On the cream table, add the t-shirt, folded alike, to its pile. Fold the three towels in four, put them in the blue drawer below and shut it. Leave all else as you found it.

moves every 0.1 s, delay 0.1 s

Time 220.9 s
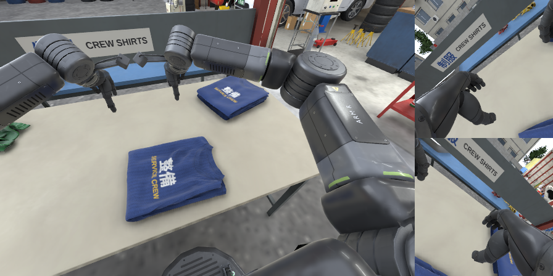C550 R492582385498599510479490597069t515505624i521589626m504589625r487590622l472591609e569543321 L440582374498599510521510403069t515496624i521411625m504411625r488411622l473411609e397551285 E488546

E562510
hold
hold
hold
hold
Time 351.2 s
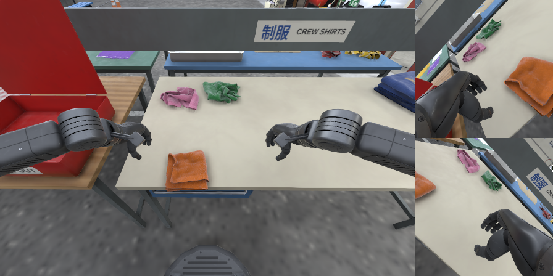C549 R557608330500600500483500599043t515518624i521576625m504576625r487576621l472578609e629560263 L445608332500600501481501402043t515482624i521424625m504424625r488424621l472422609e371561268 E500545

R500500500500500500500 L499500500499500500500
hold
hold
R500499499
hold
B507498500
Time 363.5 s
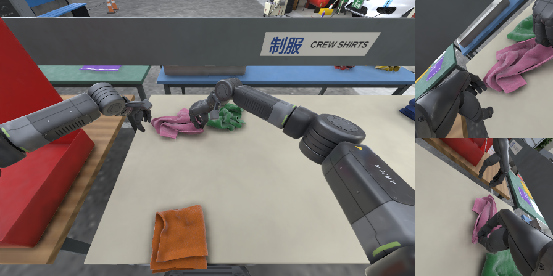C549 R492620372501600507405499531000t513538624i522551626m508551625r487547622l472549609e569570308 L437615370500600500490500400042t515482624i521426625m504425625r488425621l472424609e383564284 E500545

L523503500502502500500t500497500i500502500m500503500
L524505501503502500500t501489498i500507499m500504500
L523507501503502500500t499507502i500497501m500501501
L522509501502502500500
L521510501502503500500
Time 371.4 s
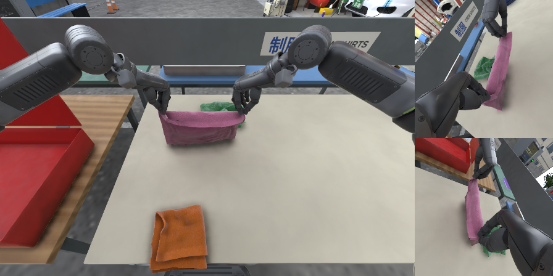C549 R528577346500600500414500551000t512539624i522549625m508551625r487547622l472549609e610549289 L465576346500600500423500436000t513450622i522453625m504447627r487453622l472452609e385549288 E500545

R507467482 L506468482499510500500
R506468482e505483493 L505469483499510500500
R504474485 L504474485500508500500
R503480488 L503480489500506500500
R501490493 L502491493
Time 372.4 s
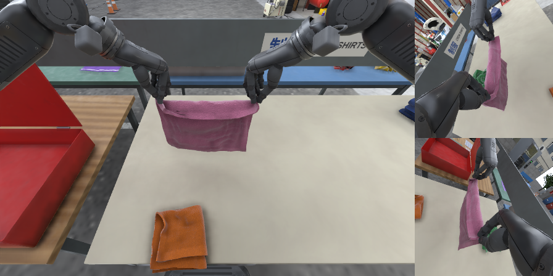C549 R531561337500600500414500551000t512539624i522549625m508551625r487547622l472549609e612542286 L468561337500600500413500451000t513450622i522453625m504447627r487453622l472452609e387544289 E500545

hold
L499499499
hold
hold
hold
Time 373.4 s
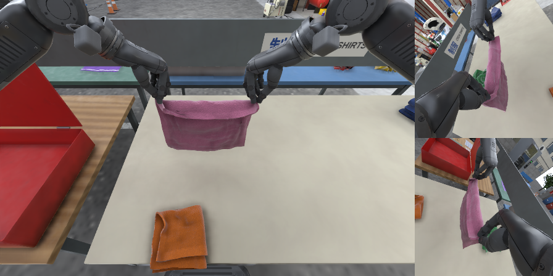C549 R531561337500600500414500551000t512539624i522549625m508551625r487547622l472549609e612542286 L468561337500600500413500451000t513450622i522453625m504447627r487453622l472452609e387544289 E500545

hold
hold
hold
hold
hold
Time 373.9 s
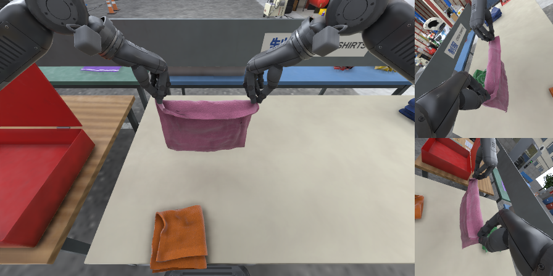C549 R531561337500600500414500551000t512539624i522549625m508551625r487547622l472549609e612542286 L468561337500600500413500451000t513450622i522453625m504447627r487453622l472452609e387544289 E500545

hold
hold
hold
hold
hold
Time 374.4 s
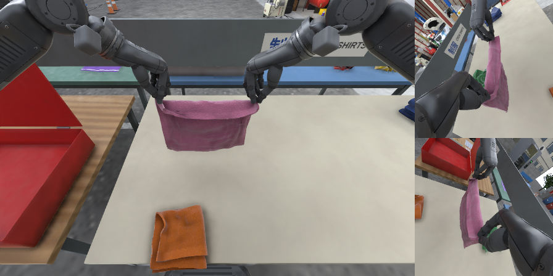C549 R531561337500600500414500551000t512539624i522549625m508551625r487547622l472549609e612542286 L468561337500600500413500451000t513450622i522453625m504447627r487453622l472452609e387544289 E500545

hold
hold
hold
hold
hold
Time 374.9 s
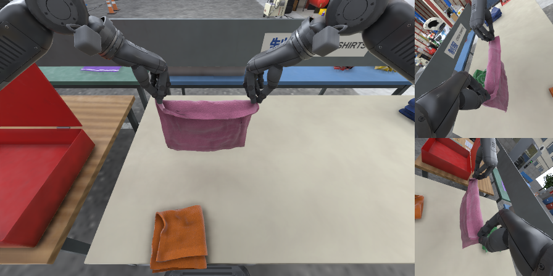C549 R531561337500600500414500551000t512539624i522549625m508551625r487547622l472549609e612542286 L468561337500600500413500451000t513450622i522453625m504447627r487453622l472452609e387544289 E500545

hold
hold
hold
hold
hold
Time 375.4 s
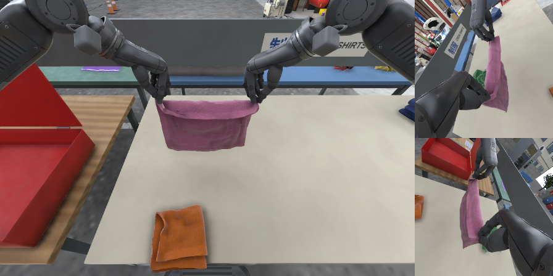C549 R531561337500600500414500551000t512539624i522549625m508551625r487547622l472549609e612542286 L468561337500600500413500451000t513450622i522453625m504447627r487453622l472452609e387544289 E500545

hold
hold
B498496500
B493488500
R502498498 B486477500
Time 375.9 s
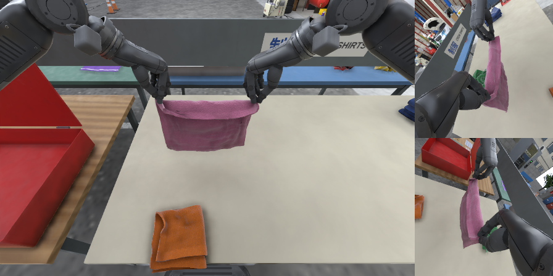C549 R531561337501600500414501551000t512539624i522549625m508551625r487547622l472549609e614542286 L468561337500600499413500451000t513450622i522453625m504447627r487453622l472452609e388544288 E500545

B480466500
B475457500
B471450500
B469446500
B468444501
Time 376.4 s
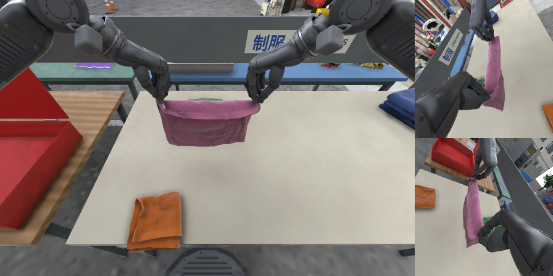C549 R532561337500600500414500551000t512539624i522549625m508551625r487547622l472549609e610542287 L468561337500600500413500451000t513450622i522453625m504447627r487453622l472452609e384544291 E500545

B468444501
B469447500
B472452499
B476458500
B481468500
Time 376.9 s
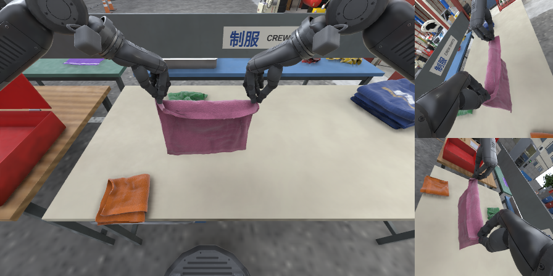C549 R531561337500600500414500551000t512539624i522549625m508551625r487547622l472549609e609542288 L468561338500600500413500451000t513450622i522453625m504447627r487453622l472452609e384545291 E500545

B488479500
B494490500
hold
hold
hold
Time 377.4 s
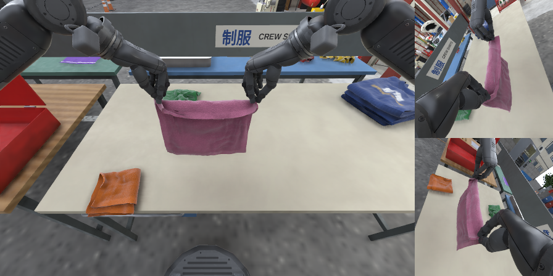C549 R531561337500600500414500551000t512539624i522549625m508551625r487547622l472549609e612542287 L467561337500600500413500451000t513450622i522453625m504447627r487453622l472452609e387545289 E500545

hold
hold
hold
hold
hold
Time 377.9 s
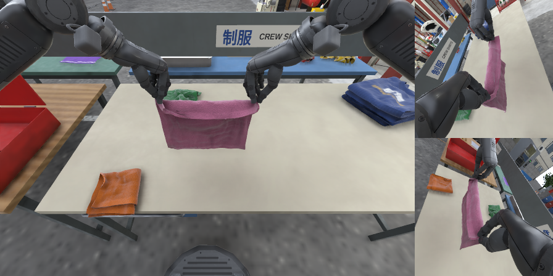C549 R531561337500600500414500551000t512539624i522549625m508551625r487547622l472549609e612542287 L468561337500600500413500451000t513450622i522453625m504447627r487453622l472452609e386544289 E500545

hold
hold
hold
hold
hold
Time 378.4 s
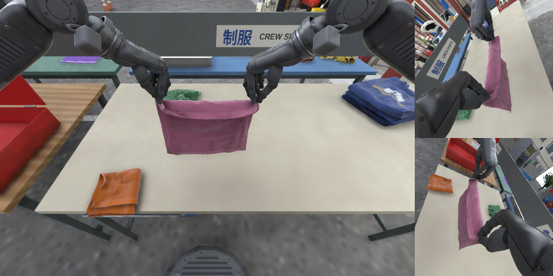C549 R531561337500600500414500551000t512539624i522549625m508551625r487547622l472549609e612542287 L468561337500600500413500451000t513450622i522453625m504448627r487453622l472452609e387544289 E500545

hold
hold
hold
hold
hold
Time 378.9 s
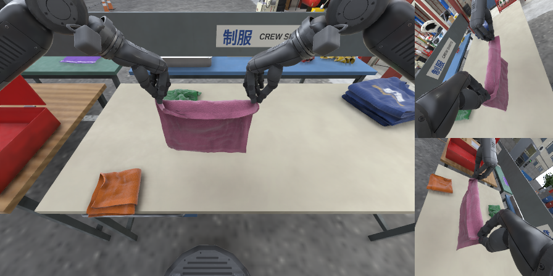C549 R531561337500600500414500551000t512539624i522549625m508551625r487547622l472549609e612542286 L468561337500600500413500451000t513450622i522453625m504448627r487453622l472452609e387544289 E500545

hold
hold
hold
hold
hold
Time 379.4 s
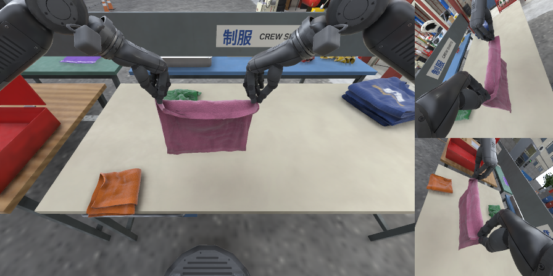C549 R531561337500600500414500551000t512539624i522549625m508551625r487547622l472549609e612542286 L468561337500600500413500451000t513450622i522453625m504448627r487453622l472452609e387544289 E500545

hold
hold
hold
R500503493 L500503493
R501508488 L500508488
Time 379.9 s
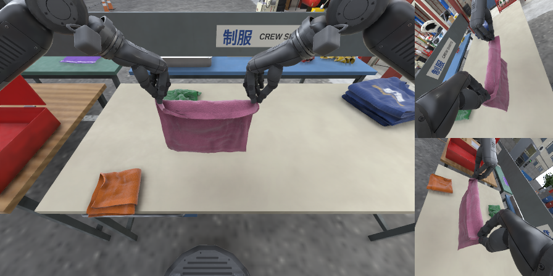C549 R531561336500600500414500551000t512539624i522549625m508551625r487547622l472549609e613542286 L468561337500600500413500451000t513450622i522453625m504448627r487453622l472452609e386545289 E500545

R502514484 L500513484
R502517485 L499517485
R501518490500499500500 L499519490500501500500
R500519497500498500500 L499519498500502500500
R500518507500496500500 L500518508500504500500
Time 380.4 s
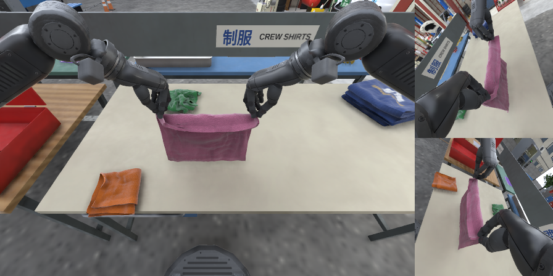C549 R532570331500600500413500550000t512539624i522549625m508551625r487547622l472549609e616547283 L468570332500600500412500452000t513450622i522453625m504447627r487453622l472452609e383549286 E500545

R500518515500495500500 L500517515500505500500
R500517520500495500500 L500517519500505500500
R500516521500496500500 L500516520500504500500
R500515519500496500500 L500515520501504500500
R501514519500497500500 L500514519501503500500
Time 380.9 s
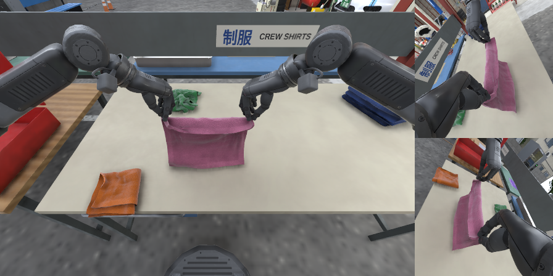C549 R532579341500600500409500542000t512539624i522549625m508551625r487547622l472549609e613552287 L468579341500600500409500459000t513450622i522453625m504447627r487453622l472452609e386554289 E500545

R500514519501497500500e492504508 L500514519500503500500
R500514519501497500500 L500514519500503500500e509504508
R500513520501497500500 L500513520
R500513520500498500500 L500512520501502500500
R500513519500498500500 L500514519501503500500
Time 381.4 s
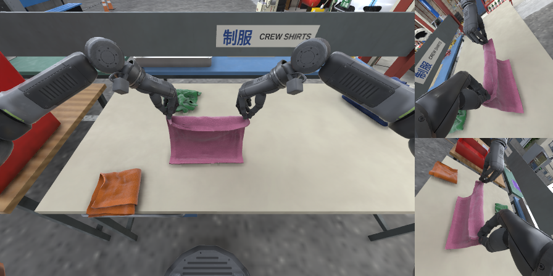C549 R532587352500600500407500538000t512539624i522549625m508551625r487547622l472549609e608555291 L468587352500600500407500463000t513450622i522453625m504448627r487453622l472452609e391557293 E500545

R500513519500497500500 L500514519501503500500
R500513518501497500500 L500513519500503500500
R500515518501497500500 L500514518500503500500
R501515518501497500500 L500515518500503500500
R500515518500497500500 L500515517501502500500
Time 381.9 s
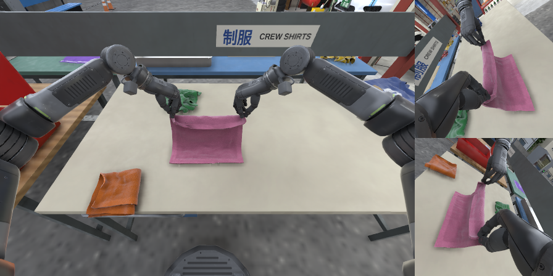C549 R532595362500600500406500533000t512539624i522549625m508551625r487547622l472549609e602559296 L468595362500600499405500469000t513450622i522453625m504448626r487453622l472452609e398561298 E500545

R500516518500498499500 L500515518501503500500
R500516517500498499500 L500515518501503500500
R500516517501497500500 L500516517500503500500
R500516516501497500500 L500516516i496523487
R500513513501498500500 L500513513500502500500
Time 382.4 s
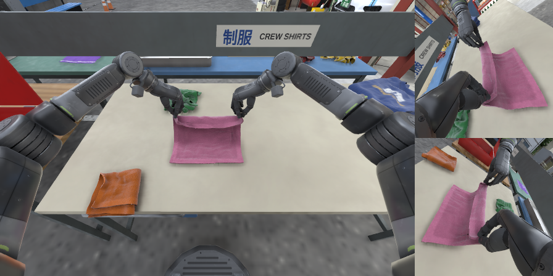C549 R532604371500600500404500528000t512539624i522549625m508551625r487547622l472549609e594563300 L468604372500600500404500473000t513450622i522453625m504448626r487453622l472452609e406565302 E500545

R500509509500498500500 L500509509501502500500
R500504504 L500504504
hold
hold
hold
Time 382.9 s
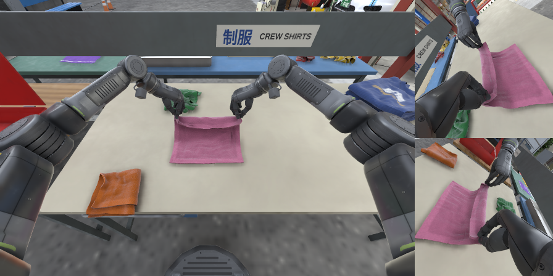C549 R532607374500600500404500526000t512539624i522549625m508551625r487547622l472549609e591564302 L468607374500600500403500475000t513450622i522453625m504448626r487453622l472452609e409566303 E500545

hold
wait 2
R499503499 L499503498499500500500
R499508498498499500500 L498508498497501500500
R498513497496499500500 L498513497496501500500
R498515495495499500500 L499515495495501500500e506503502
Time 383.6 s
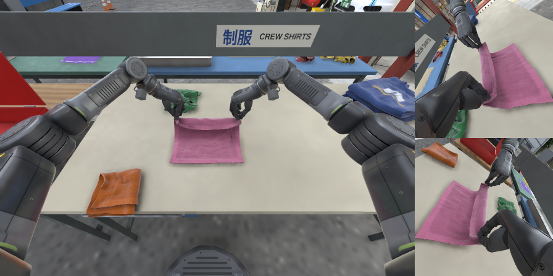C549 R532609374500600498403501526000t512539624i522549625m508551625r487547622l472549609e590565302 L468609374500600497403500476000t513450622i522453625m504447627r487453622l472452609e409566303 E500545

R499514492495499500500 L499514492495501500500
R500511489495498500500 L499510489495502500500
R500508485494498500500e501502499 L500508485495502500500
R500507482494498500500 L500507482494502500500
R500506480495498500500 L500507480494502500500
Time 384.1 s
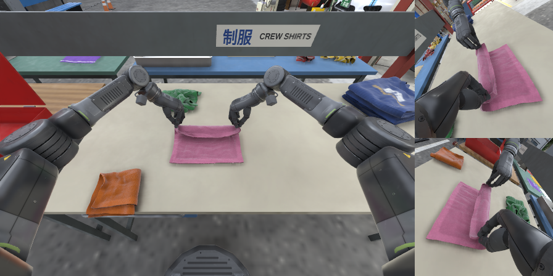C549 R531616367500599487403503523000t512539624i522549625m508551625r487547622l472549609e589567302 L467616368500599487402497479000t513450622i522453625m504447626r487453622l472452609e409569302 E500545

R500506480495498500500 L500506480495502500500
R500506481495498501500 L500506481496502500500
R500506481496498501500 L499506481496501500500
R501506481496498500500 L499506481496501499500
R501505481496498500500 L499505481496502499500
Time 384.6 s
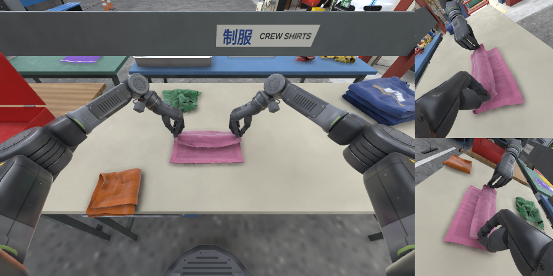C549 R531620358500598480402504519000t512539624i522549625m508551625r487547622l472549609e593570299 L467620359500598480402496482000t513450622i522453625m504448626r487453622l472452609e406572300 E500545

R501506481496499500500 L500506482496502500500
R501507482 L499507482497501500500e492502494
R500508483498499500500 L500508482
R501509483 L499509483499500500500
R500507486499500501500 L500508486499500500500
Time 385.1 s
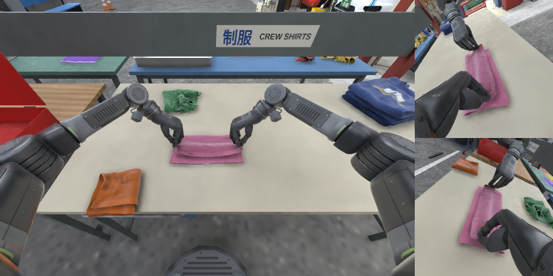C549 R531624349500597475402505517000t512539624i522549625m508551625r487547622l472549609e597573296 L467624350500597475401496484000t513450622i522453625m504448626r487453622l472452609e401574297 E500545

R501505490 L499505490499500500500
R500502494499500500500 L500502494
hold
hold
hold
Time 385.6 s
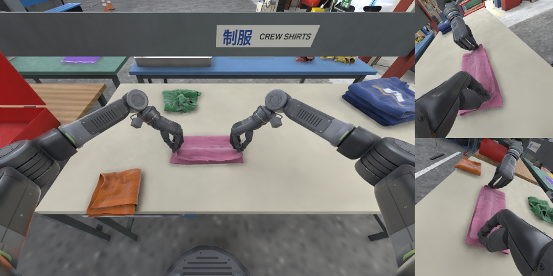C549 R532626346500596474402505517000t512539624i522549625m508551625r487547622l472549609e599575294 L467626346500597474401495484000t513450622i522453625m504448626r487453622l472452609e399576295 E500545

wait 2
R501502498503500500500e504498498 L500501498502500500500
R501505498505500500500 L500504498505500500500
R501508496508500500500 L499508496508500500500
R500509496509500500500 L499510496509500500500
R500509496509500500500 L499509496508500500500
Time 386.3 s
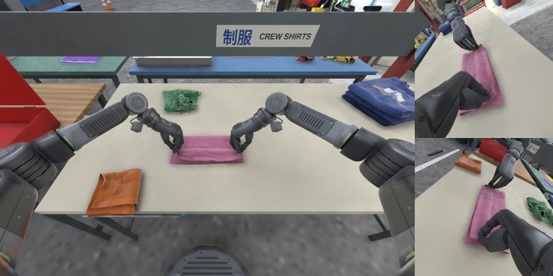C549 R532628346500598480402503518000t512539624i522549625m508551625r487547622l472549609e602575292 L467628346500598480401497484000t513450622i522453625m504448626r487453622l472452609e397577293 E500545

R501507497507500500500 L499507497507500500500
hold
hold
hold
hold
hold
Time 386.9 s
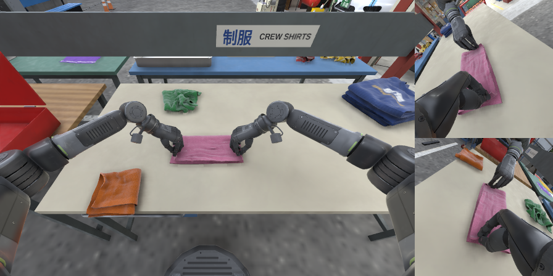C549 R532631345500599489402502518000t512539624i522549625m508551625r487547622l472549609e605576289 L466632346500599489401498484000t513450622i522453625m504447626r487453622l472452609e394578290 E500545

Rt508539478i497480490m497489494r500503500l499503500 Lt507469480i497519490m501513493r500497501l499497501
Rt505517492i499499498m497502498r500508500l498511502 Lt504492494i499501498m500498497r500491501l498488502
Rt504490500i500520501m498515500r499523501l499523501 Lt502521502i501481502m501484500r498476501l499477501
Rt503473503i502532504m501517500r500524501l500524500 Lt503533503i500474502m500480501r499475500l501475500
Rt503467503i501525502m501518499r501517500l501516499 Lt503532504i500476501m500486500r501481499l502486499
Rt501481501i499519499m500517499r501510499l501508499 Lt501519501i499485499m501489499r502491499l502492499
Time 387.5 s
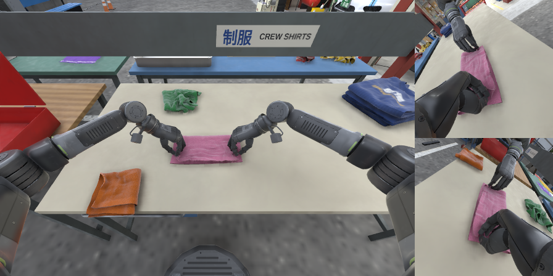C549 R532631345500599489402502518025t515528624i522568626m504568626r487569623l471572610e605576289 L466632346500599489401498484022t514470624i522434626m503432626r486429623l471427611e394578290 E500545

Rt500494500i498512498m500508500l501504499 Ll501496499
Rt500501500i498509498m500502500
hold
Ri499501500m500497500
Ri500500501
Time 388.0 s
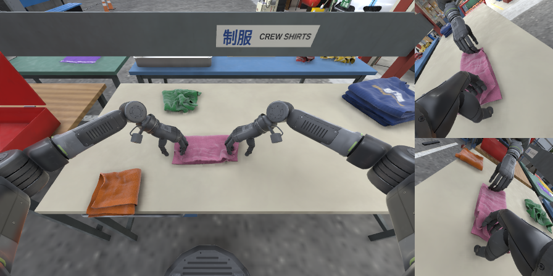C549 R532631345500599489402502518048t516517624i520582624m504578625r487576622l472578609e605576289 L466632346500599489401498484043t515482624i521424625m504424625r488424622l473422609e394578290 E500545

Ri500498501m500497500 L500498499
R500498499i500497501m500497500
Ri500497500
R500498499i500497500 L500498499
Ri501497500
